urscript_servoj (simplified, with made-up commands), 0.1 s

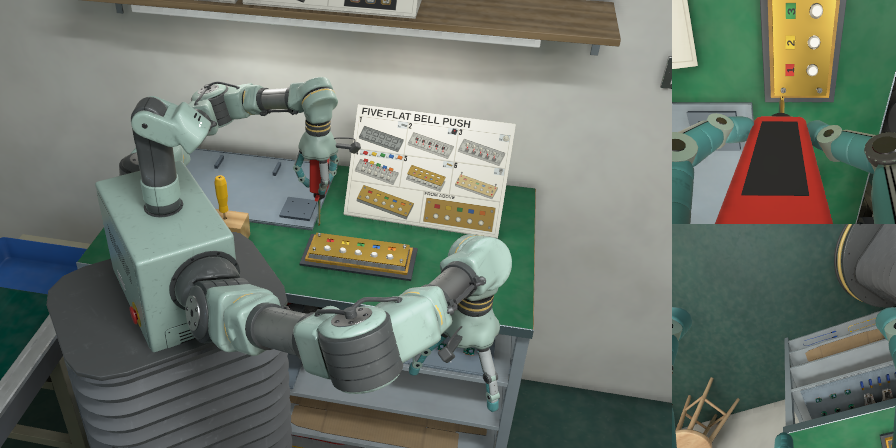R joints -17 118 19 109 -95 98 86, 383 -438 276, 0 0 -100, 0 100 0, 142, tips 0 -82 147, 71 41 147, -71 41 147. L joints 84 52 -70 106 -139 133 -95, 475 287 196, 0 0 -100, -17 -98 0, 40, tips 0 26 146, 28 -17 146, -21 -13 145. Torso joints 355. Base. Camera -227 -1130 1254, 38 71 -60, 88 -47 0
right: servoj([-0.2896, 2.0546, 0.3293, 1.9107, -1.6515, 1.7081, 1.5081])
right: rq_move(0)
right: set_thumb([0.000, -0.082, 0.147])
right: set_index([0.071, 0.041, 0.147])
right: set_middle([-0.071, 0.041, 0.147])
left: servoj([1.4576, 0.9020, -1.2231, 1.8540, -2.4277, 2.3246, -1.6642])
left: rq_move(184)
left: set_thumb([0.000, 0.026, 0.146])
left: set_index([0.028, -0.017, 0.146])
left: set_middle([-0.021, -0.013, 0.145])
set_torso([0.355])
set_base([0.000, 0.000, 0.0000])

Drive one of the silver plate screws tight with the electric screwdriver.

right: servoj([-0.2887, 2.0542, 0.3290, 1.9114, -1.6519, 1.7083, 1.5084])
left: servoj([1.4179, 0.9168, -1.2017, 1.8867, -2.4333, 2.2911, -1.6338])
left: rq_move(210)
left: set_thumb([0.001, -0.006, 0.128])
left: set_index([-0.011, 0.010, 0.118])
left: set_middle([0.012, 0.006, 0.123])
set_base([0.000, 0.000, -0.0001])
